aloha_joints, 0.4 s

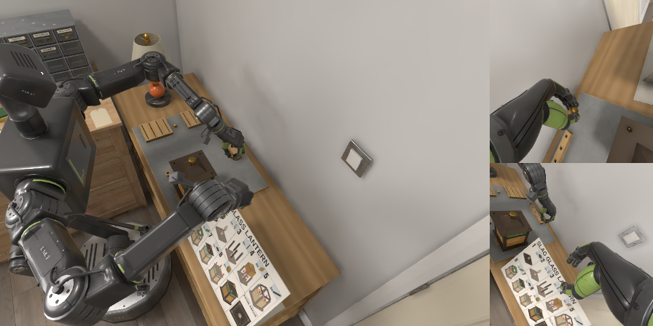R joints 121 55 -99 82 -61 74 159, 522 -262 433, 0 1 -100, 65 76 1, 41, tips 15 19 124, 24 75 126, 6 75 125, -10 41 66, -22 39 59. L joints 94 31 -98 90 64 -58 51, 594 83 220, 2 1 -100, -96 29 -1, 9, tips 15 -33 125, 24 -56 125, 6 -58 125, -9 -40 61, -20 -38 55. Torso joints 430. Base. Camera 443 -654 1130, 17 60 -78, 98 -17 8
[1.643, 0.537, -1.716, 1.563, 1.122, -1.004, 0.896, 0.09, 0.015, -0.033, 0.125, 0.024, -0.056, 0.125, 0.006, -0.058, 0.125, -0.009, -0.040, 0.061, -0.020, -0.038, 0.055, 2.111, 0.957, -1.721, 1.434, -1.065, 1.291, 2.783, 0.43, 0.015, 0.019, 0.124, 0.024, 0.075, 0.126, 0.006, 0.075, 0.125, -0.010, 0.041, 0.066, -0.022, 0.039, 0.059, 0.430, 0.000, 0.000, 0.000]

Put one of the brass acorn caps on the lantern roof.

[1.696, 0.558, -1.687, 1.782, 1.336, -0.925, 0.545, 0.00, 0.016, -0.047, 0.121, 0.023, -0.049, 0.123, 0.006, -0.051, 0.122, -0.009, -0.040, 0.061, -0.020, -0.038, 0.055, 2.116, 0.952, -1.720, 1.425, -1.062, 1.298, 2.782, 0.43, 0.014, 0.019, 0.124, 0.024, 0.075, 0.126, 0.006, 0.075, 0.125, -0.010, 0.041, 0.066, -0.021, 0.039, 0.058, 0.427, 0.000, 0.000, 0.000]
